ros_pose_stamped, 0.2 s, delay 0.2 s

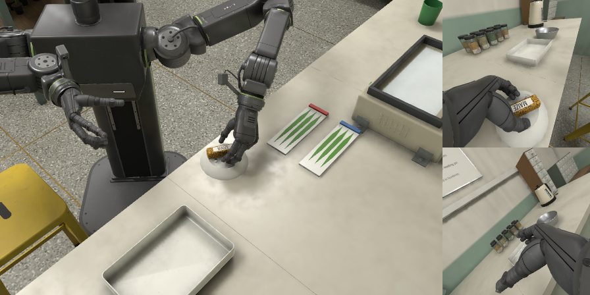R 420 108 201, 21 97 -16, 98 -21 0, 81, tips 13 -10 103, 18 89 104, 3 90 105, -11 90 102, -24 88 86. L 363 339 39, 0 -51 -86, -98 -15 9, 46, tips 13 -10 104, 20 -68 105, 6 -70 105, -9 -34 53, -18 -33 49. Camera 1011 301 754, -67 3 -74, 4 100 0
right_pose: {position: {x: 0.4197, y: 0.1081, z: 0.2007}, orientation: {x: -0.593, y: -0.479, z: -0.503, w: 0.408}}
right_gripper: {position: 0.0806}
right_thumb: {thumb_x: 0.0125, thumb_y: -0.0103, thumb_z: 0.1033}
right_index: {index_x: 0.0178, index_y: 0.0890, index_z: 0.1043}
right_middle: {middle_x: 0.0033, middle_y: 0.0896, middle_z: 0.1053}
right_ring: {ring_x: -0.0106, ring_y: 0.0899, ring_z: 0.1022}
right_little: {little_x: -0.0236, little_y: 0.0878, little_z: 0.0858}
left_pose: {position: {x: 0.3634, y: 0.3390, z: 0.0392}, orientation: {x: 0.740, y: -0.618, z: 0.169, w: 0.202}}
left_gripper: {position: 0.0462}
left_thumb: {thumb_x: 0.0128, thumb_y: -0.0103, thumb_z: 0.1044}
left_index: {index_x: 0.0197, index_y: -0.0685, index_z: 0.1053}
left_middle: {middle_x: 0.0057, middle_y: -0.0697, middle_z: 0.1052}
left_ring: {ring_x: -0.0086, ring_y: -0.0339, ring_z: 0.0532}
left_little: {little_x: -0.0179, little_y: -0.0328, little_z: 0.0490}

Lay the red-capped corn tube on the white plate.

right_pose: {position: {x: 0.4194, y: 0.1081, z: 0.2009}, orientation: {x: -0.592, y: -0.479, z: -0.504, w: 0.408}}
left_pose: {position: {x: 0.3631, y: 0.3570, z: 0.0875}, orientation: {x: 0.740, y: -0.618, z: 0.169, w: 0.202}}
left_gripper: {position: 0.0735}
left_thumb: {thumb_x: 0.0128, thumb_y: 0.0037, thumb_z: 0.1044}
left_index: {index_x: 0.0197, index_y: -0.0825, index_z: 0.1053}
left_middle: {middle_x: 0.0057, middle_y: -0.0827, middle_z: 0.1052}
left_ring: {ring_x: -0.0086, ring_y: -0.0339, ring_z: 0.0545}
left_little: {little_x: -0.0180, little_y: -0.0330, little_z: 0.0502}
